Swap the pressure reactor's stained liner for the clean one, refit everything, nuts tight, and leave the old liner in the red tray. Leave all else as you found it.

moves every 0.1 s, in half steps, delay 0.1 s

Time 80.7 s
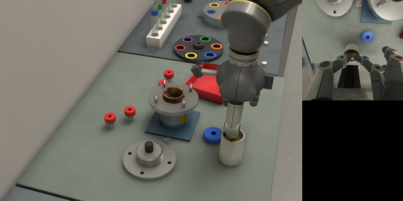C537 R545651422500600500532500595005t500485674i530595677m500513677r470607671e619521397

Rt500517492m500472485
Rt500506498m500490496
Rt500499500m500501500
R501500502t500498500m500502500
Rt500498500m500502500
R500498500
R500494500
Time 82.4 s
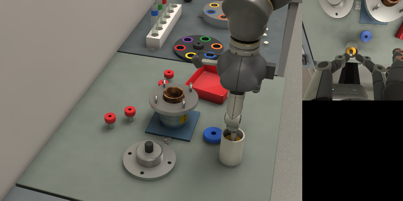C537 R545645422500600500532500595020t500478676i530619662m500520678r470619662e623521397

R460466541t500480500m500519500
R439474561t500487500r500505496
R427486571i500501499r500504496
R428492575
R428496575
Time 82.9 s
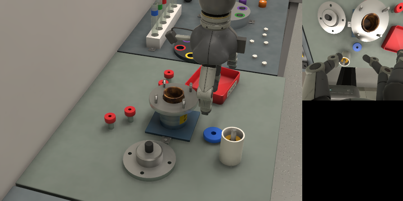C537 R530637437500600500532500595061t500457676i530624657m500541678r470623658e611522398

R429502572
R437512564e415524510
R450520550
R469532530
R487542514
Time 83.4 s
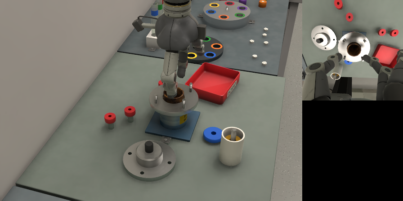C537 R513642454501600499532500595062t500456676i530624657m500542678r470625657e583529402

R497538505
R499528498
R501516498
hold
R500500500
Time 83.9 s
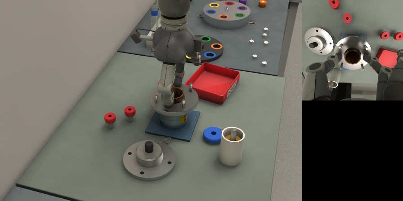C537 R512648455500600500532500595062t500456676i530624657m500542678r470625657e580530403

hold
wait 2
Rt500504500m500496500
R500502500t500505500m500495500
Rt500505500m500495500
Rt500505500m500495500
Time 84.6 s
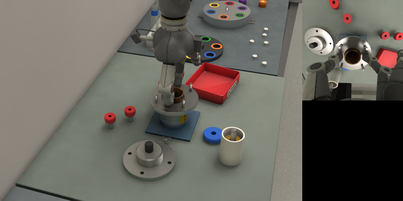C537 R512648455500600500532500595056t500459676i530624657m500539678r470625657e580530403

Rt500505500m500495500
Rt500505500m500495500
Rt500505500m500501500
Rt500508498i500497503m500487497r500497503
Rt500517495i500494505m500473492r500493506
Rt500524492i500493506m500462486r500493506
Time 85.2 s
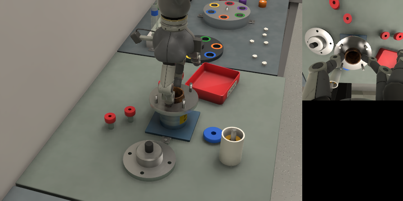C537 R512648455500600500532500595048t500464676i530624657m500536678r470624657e580530403

R502498499i500492506r500492506
R502480499t500525492i500492506m500463486r500492506
R500456500i500492506r500492506
R500426500i500492505r500492505
R501406502i500492505r500492505
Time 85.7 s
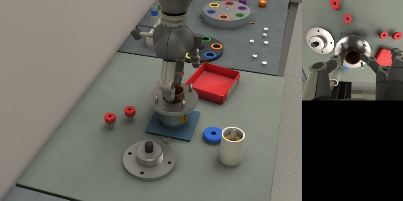C537 R512645455500600500532500595045t500465676i530612667m500534678r470612667e582529402

R504394507i500492505r500492505
R513400515i500492505r500492505
R529430535i500492504r500493504
R543472556
R553504570i500496502
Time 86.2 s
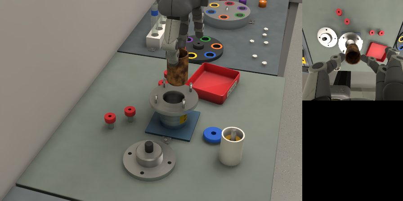C537 R515620459499600500532500595045t500465676i530600674m500534678r470600674e592525402

R559520577i500497501
R560532578
R559540577
R559544575
R556546571
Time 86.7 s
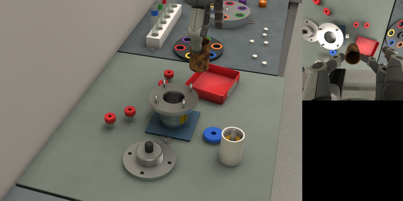C537 R533628482500600499532501595045t500465676i530595676m500534678r470598675e590527409

R546546560
R536546546
R522542527
R509534510
R501518502502500499500
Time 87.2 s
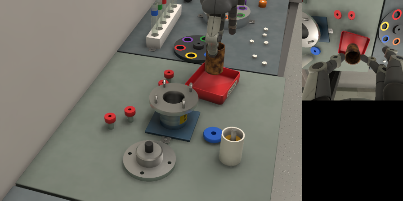C537 R543639494500600499532501595045t500465676i530595676m500534678r470598675e586530415

R500506500
hold
hold
hold
R500512500
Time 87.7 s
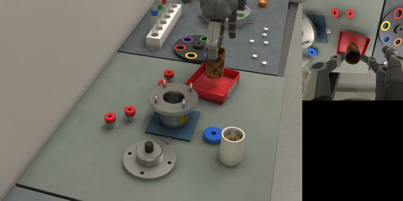C537 R543642495500600500532500595045t500465676i530595676m500534678r470598675e585530416

R500526500
R500536500
R500538500
R500530500
R500522500
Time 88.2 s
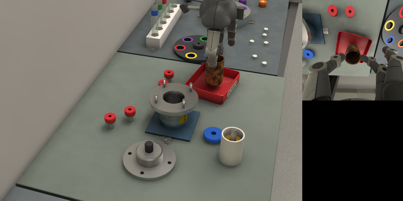C537 R543650495500600500532500595045t500465676i530595676m500534678r470598675e582532418

R502514499
R500506500
hold
hold
Rt500513497m500480495
Rt500499500m500499500
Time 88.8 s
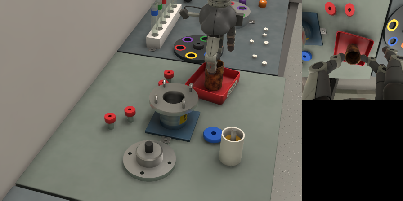C537 R543653495500600500532500595047t500464676i530595676m500535678r470598675e580533419

Rt500498500m500501500
Rt500497500m500502500
Rt500497500m500503500
Rt500493500i500509496m500506500r500508496
Ri500519490m500506500r500515491
Rt500499500i500520488m500501500r500515491
R500484500t500494500i500516489m500505500r500512491
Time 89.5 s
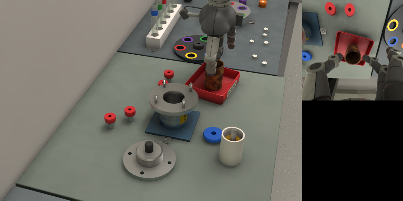C537 R543653495500600500532500595061t500457676i530608670m500541678r470609670e580533419

R500462500i500512491r500510492
R501446489i500509493r500510492
R502444470
R501450446i500502498r500504496
R501462423
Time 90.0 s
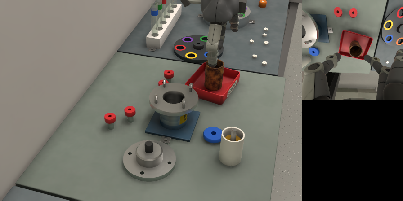C537 R543641490500600501532500595069t500453676i530624658m500545678r470624658e586529414

R503474408
R503484401i500503498
R502490399
R502494399i500502498
R502498399
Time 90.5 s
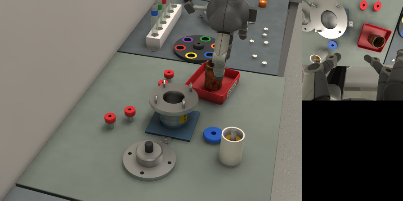C537 R544635461500600501532499595070t500453676i530625657m500545678r470624657e609522401

R500500400
R500502400
R502504399
R502508406
R502512412
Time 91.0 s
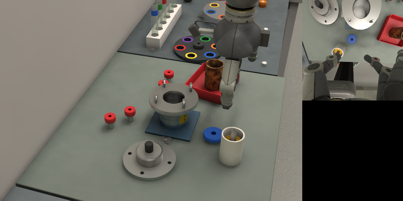C537 R544636436500600501532499595070t500453676i530625657m500545678r470624657e622521398

R500518429
R502526449
R500528471
R499524488
R499518498
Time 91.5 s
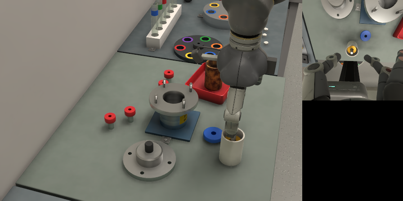C537 R545642421500600501532499595070t500452676i530625657m500545678r470624657e625521396

hold
R501502502
hold
R500500500
hold
Rt500501500m500499500
R500510500t500505500m500495500
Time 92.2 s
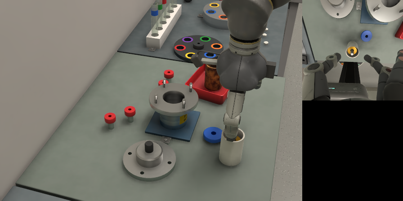C537 R545644421500600500532500595070t500452676i530625657m500545678r470624657e624521397

R501524502
R501534502t500505500m500495500
R500538500t500505500m500495500
R502534499t500505500m500495500
R500522500t500505500m500495500
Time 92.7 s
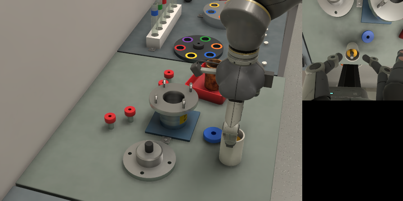C537 R545651421501600500532500595059t500458676i530625657m500540678r470624657e618521397

R500512500t500505500m500495500
Rt500505500m500495500
R500502500t500501500m500495500
Rt500505499i500498501m500492498r500499501
Rt500515496i500494505m500478493r500496504
Rt500524493i500493506m500466487r500493506
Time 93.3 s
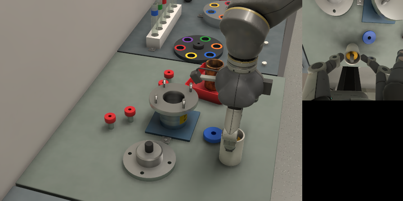C537 R544654421500600500532500595048t500462676i530624657m500534678r470624657e616521397

Rt500524492i500492506m500465486r500492506
Rt500525492i500492506m500464486r500492506
Ri500492506r500492506
R500488500i500492505r500492505
R500470500i500492505r500492505
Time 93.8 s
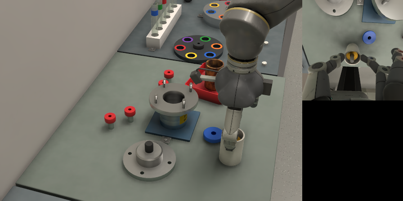C537 R544655421500600500532500595045t500465675i530613666m500532677r470613666e616521397

R495446506i500492505r500492505
R487424514i500492505r500492505
R475420528i500492504r500492504
R460426541i500493503r500492504
R448434550
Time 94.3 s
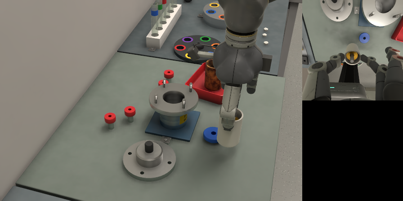C537 R542639424500600500532500595045t500465675i530600674m500532677r470601673e623521397

R444440558i500497502r500496502
R443446562
R441452563
R439460563
R439466561
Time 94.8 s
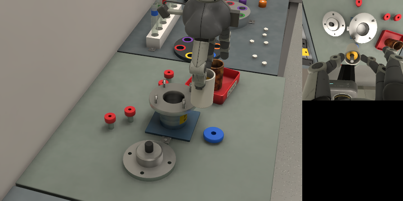C537 R526623440501600500532500595045t500465675i530595676m500532677r470595676e609522398

R447482555
R457502546
R471524531
R485542515e469510501
R495544506
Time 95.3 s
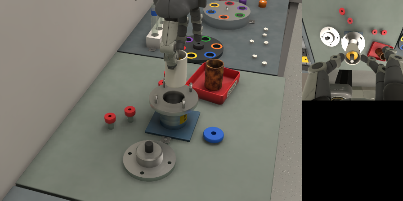C537 R513622454501600500532500595045t500465675i530595677m500532677r470595676e592526402

R500534500
R502520499
R502508499
hold
hold
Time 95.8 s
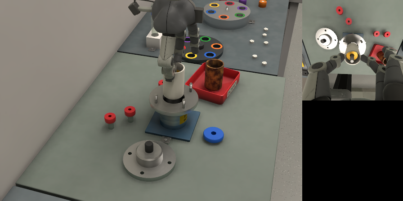C537 R512630455500600500532500595045t500465675i530595677m500532677r470595676e588527402

hold
R500504500
R500508500
R500510500
R500508500
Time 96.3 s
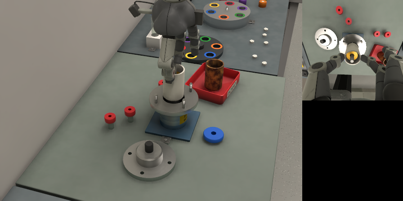C537 R512632455500600500532500595045t500465675i530595677m500532677r470595676e588527402

R500508500
R500510500
R502506499
hold
hold
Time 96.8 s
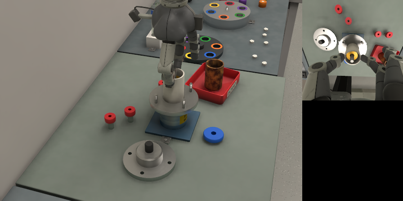C537 R512635455500600500532500595045t500465675i530595677m500532677r470595676e587527402

R500498500
R500500500
R500512500
R500524500
R500534500
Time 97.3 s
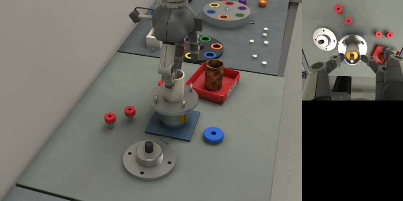C537 R512636455500600500532500595045t500465675i530595677m500532677r470595676e586528403

R500538500
R500536500
R501532498
R500520500
R500512500
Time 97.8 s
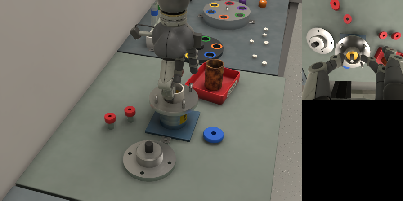C537 R512646455501600500532500595045t500465675i530595677m500533677r470595676e582530404

R502506499
R502504499
hold
hold
Rt500512497m500481495
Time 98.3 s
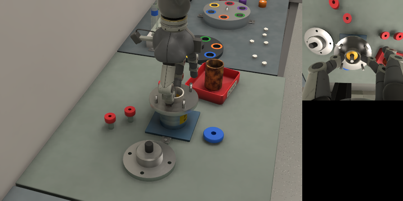C537 R512649455500600500532500595045t500465675i530595677m500533677r470595676e581530404

Rt500501500m500499500
R500498500t500498500m500501500
Rt500497500m500502500
Rt500497500m500503500
Rt500493500i500508496m500507500r500508496
Rt500495500i500517491r500519490
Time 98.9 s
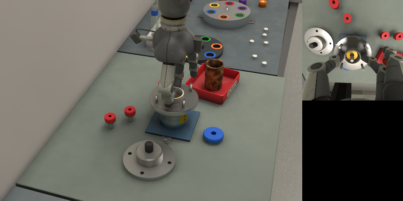C537 R512648455500600500532500595052t500461676i530595677m500536678r470595676e581530404

Rt500499500i500521487m500501500r500520488
R500488500t500495500i500518487m500505500r500516489
R500466500t500495500m500505500r500511491
R507456496500508500500i500508493r500509493
R516460491500518500500i500508493
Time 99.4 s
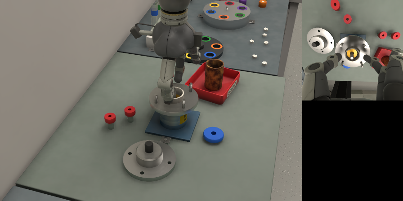C537 R512644455500600500533500595067t500454676i530616664m500544678r470620661e583529403

R532478480500524500500
R553498468500526500500i500507494r500501499
R568516460500526500500i500503497
R573528456500526500500i500505496
R568542460499528498500i500505496
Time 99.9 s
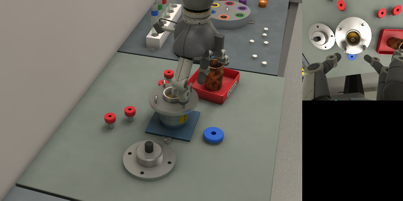C537 R526642447500600501554500584069t500453676i530620661m500545678r470623658e596524400

R557554467499528498500i500505496r500502498
R539560476500526500500i500503497
R521556488500526500500
R509544495499520498500i500502498
R502530499
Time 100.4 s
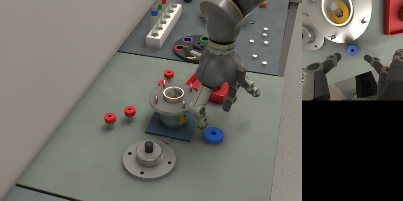C537 R537657440500600500574500567069t500453676i530622659m500545678r470623659e601523399

R500516500
R500506500
R500502500
hold
R500500500
hold
Rt500501500i500502498m500499500r500502498
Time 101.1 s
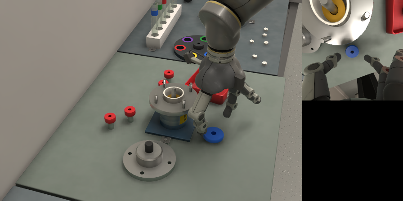C537 R537660440501600500575499566069t500453676i530623659m500545678r470623659e597524399

R500510500t500505500m500495500
R500524500
R500534500t500505500m500495500
R500538500501500502500t500505500m500495500
R500532500t500505500m500495500
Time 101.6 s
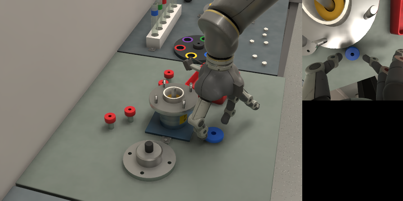C537 R537666440501600500575499566060t500458676i530622659m500540678r470622660e593525400

R501522502t500505500m500495500
R500512500t500505500m500495500
R500506500t500505500m500495500
R500502500t500501500m500499500
Rt500504499i500501499m500492498r500501499
Rt500509498i500497502m500485496r500497502
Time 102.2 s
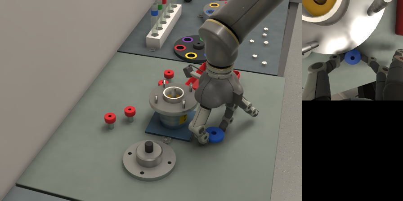C537 R537670440500600501575500566049t500463676i530622659m500535678r470622660e589527401

Rt500511497i500493506m500482495r500493505
Ri500492506r500493506
R500490500500498500500t500512498i500494504m500482496r500495503
R500472500500494500500i500495503r500498502
R498448501500486500500i500494504r500496502
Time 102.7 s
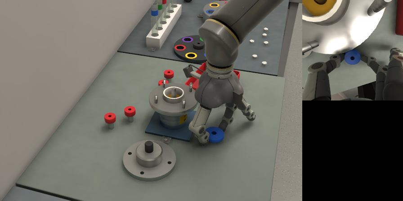C537 R537670440500600500575500567047t500464675i530611668m500533677r470611668e589526401

R495426504500480500500t500512497i500493504r500493504
R486414508499478498500
R475410515499478498500i500495503r500493504
R459418524499478498500i500495502r500494503
R445432533500478500500
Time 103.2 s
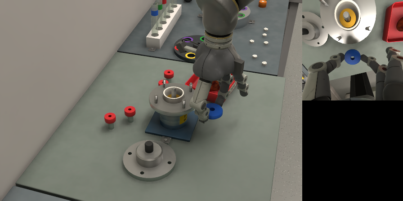C537 R534650442500600500562500579046t500464676i530603673m500534678r470603673e602523399

R434452538500478500500t500511497i500497501m500482495r500496501
R431468541499476498500i500495502r500496501
R438482537499476498500
R450494529500478500500
R468504520499482502500
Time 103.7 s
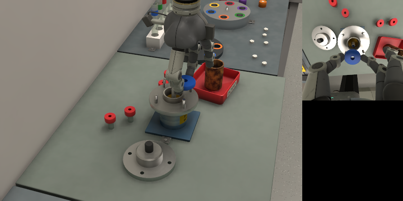C537 R517637452501600500542500591046t500464676i530595676m500534678r470595676e591526401

R482512511501486502500
R493514504501492502500
R498508501
R502502499500500500500
hold
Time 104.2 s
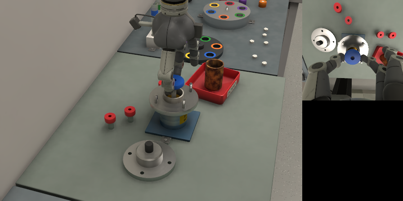C537 R512639455500600500532500595046t500464676i530594676m500534678r470595676e585528403

hold
R501506502
R501510502
R501512502
R500510500
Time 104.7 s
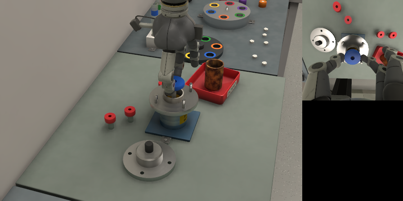C537 R512641455500600500532500595046t500464676i530594676m500534678r470595676e584528403

R500510500
R500510500
hold
hold
hold
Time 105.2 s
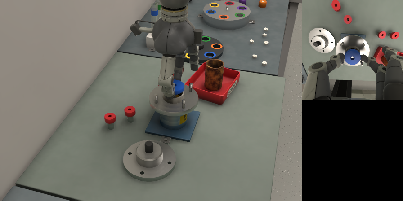C537 R512643455500600500532500595046t500464676i530594676m500534678r470595676e583529404

R500506500
R500512500
R500512500
R500508500500498500500
R500508500500486500500
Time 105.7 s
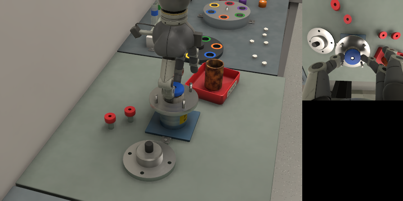C537 R512645455500600500532500595046t500464676i530594676m500534678r470595676e583529404

R500508500500474500500
R502506499500470500500
R500502500501472502500
R500502500500484500500
R500502500500494500500
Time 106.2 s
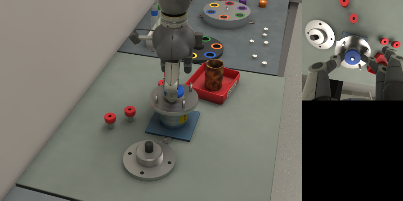C537 R512647455500600500511500599046t500464676i530594676m500533678r470595676e583529405

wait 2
R500500500t500509498m500486497
Rt500503499m500495499
Rt500499500m500501500
Rt500498500m500502500
Rt500497500m500503500
R500498500t500496500m500504500
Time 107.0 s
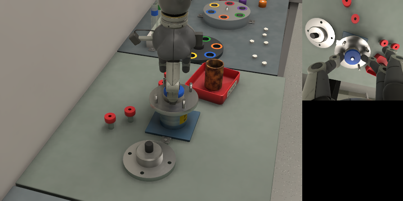C537 R512647455500600500508500600051t500462676i530594676m500536678r470595676e583529405

R500492500t500493500i500514493m500506500r500513493
R500486500t500495500i500520489r500520489
R500476500i500522486r500517490
R500470500i500516489r500516489
R500480500i500511492r500511492
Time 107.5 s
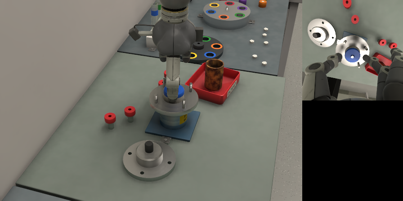C537 R512642455500600500508500600062t500456675i530616664m500542678r470613665e584529404

Ri500506495r500508493
R500500500r500504497
hold
R501498498t500504500i500501499m500496500r500501499
R495490491500492500500t500512500m500488500
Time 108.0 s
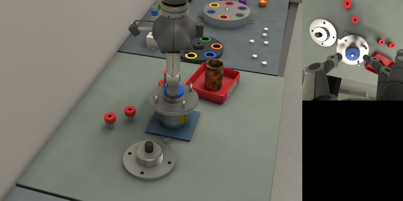C537 R512641455500600500508500600062t500456675i530624658m500542678r470625657e585528404

R489480476500482500500
R477480450500474500500t500503500i500499500m500496499r500502498
R466488426500472500500t500502500i500500499m500498500r500504496
R459496410499472498500t500502500i500501500m500496500r500504496
R458500406499472498500t500507499i500498502m500489498r500501499
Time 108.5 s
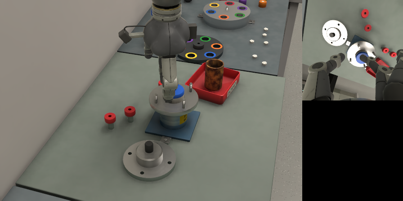C537 R506637442500600500488500599044t500465676i530624657m500532678r470620661e587527402

R459514408500472500500t500501500i500501500m500499500r500504496
R464528417500472500500t500506499i500497503m500494499r500503497
R475544443498472501500t500500501i500501499m500504501r500505496
R484552467499474502500
R494544487499484502500
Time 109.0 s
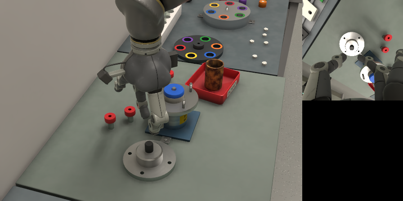C537 R497644420500600500461500592034t500470676i530623658m500526677r470620661e582529397

R499528498t500499500r500504496
R502516501500500500500
Rr500503497
R500500500r500503497
hold
